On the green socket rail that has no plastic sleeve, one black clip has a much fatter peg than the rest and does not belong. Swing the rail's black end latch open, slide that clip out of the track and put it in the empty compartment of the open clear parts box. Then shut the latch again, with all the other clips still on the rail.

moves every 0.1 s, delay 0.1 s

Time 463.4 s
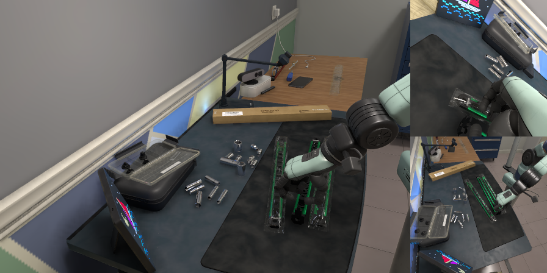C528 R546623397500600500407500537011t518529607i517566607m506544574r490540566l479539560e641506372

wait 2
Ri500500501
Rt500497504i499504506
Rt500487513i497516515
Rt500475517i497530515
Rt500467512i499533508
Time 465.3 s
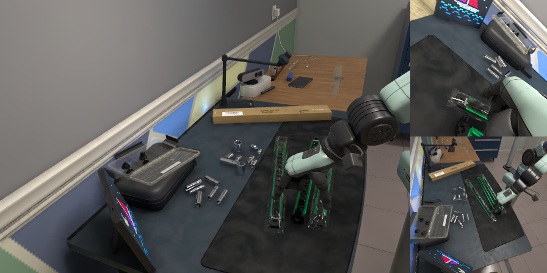C528 R546622397500600500407500537069t515488623i515601625m506544574r490540566l479539560e641506372

R501499502501515501500t500505502i500501500m499500500r500501500l501500500
R501499502502520501500t500501500i500503499m500500501
R501499503502523501500m500500501r500500501
R501498502503525501500
R502498503503525501500t500499500
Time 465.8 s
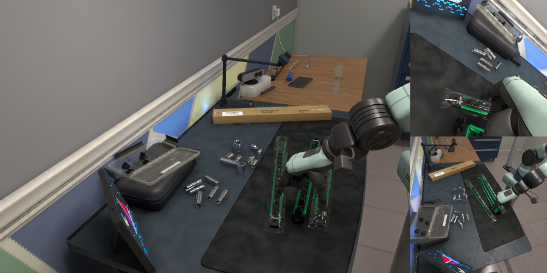C528 R546622398499600502419498558061t515494624i515596626m506544575r490540566l479539560e647519356

R501498502502525501500
R501499503502525501500
R501499503502525501500
R502499503503524500500
R502498503502524500500
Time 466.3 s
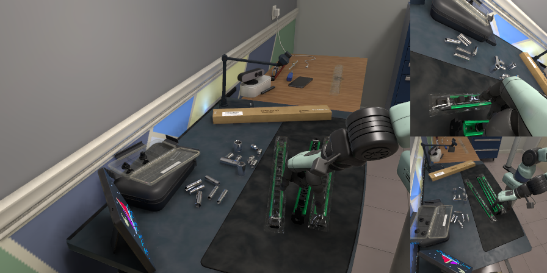C528 R547621399499600505445495583061t515493624i515596627m506544575r490540566l479539560e648536343

R501498504502524500500
R501499504502525501500
R501499504503525501500
R501499503503525501500
R501498503502525500500
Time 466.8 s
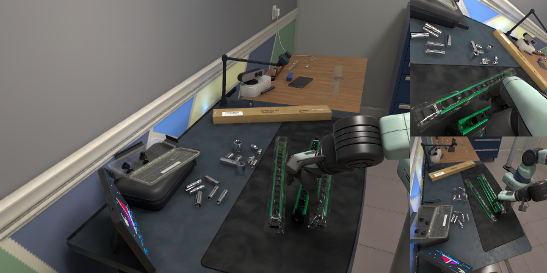C528 R548621401500600509477492597061t515493624i515596627m506544575r490540566l479539560e643548338

R501498503502524500500
R501498503502524500500
R501499503502524501500
R501499504502525501500
R501499503502524501500
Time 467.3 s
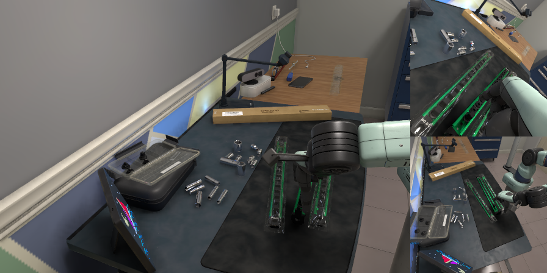C528 R548620402503599511512488599061t515493624i515596627m506544575r490540566l479539560e634554338

R501499503502521500500
R501499502501516500500
R500500501500510500500
R500500501
hold
